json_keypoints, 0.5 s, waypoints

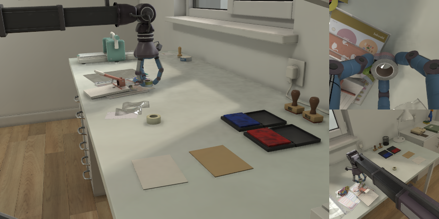R 605 -513 41, 0 0 -100, -55 -83 0, 37, tips 0 -25 147, 24 13 147, -24 13 147. Camera -482 -1164 345, 84 45 -32, 46 -89 -3
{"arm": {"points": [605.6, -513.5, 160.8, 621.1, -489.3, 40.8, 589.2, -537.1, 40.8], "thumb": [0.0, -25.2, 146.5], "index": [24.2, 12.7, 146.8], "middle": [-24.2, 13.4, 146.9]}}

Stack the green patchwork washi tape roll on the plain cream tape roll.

{"arm": {"points": [594.2, -541.1, 160.7, 606.4, -523.2, 40.7, 581.1, -558.2, 40.7], "thumb": [0.0, -14.2, 142.5], "index": [10.1, 5.7, 140.8], "middle": [-10.0, 5.5, 140.8]}}
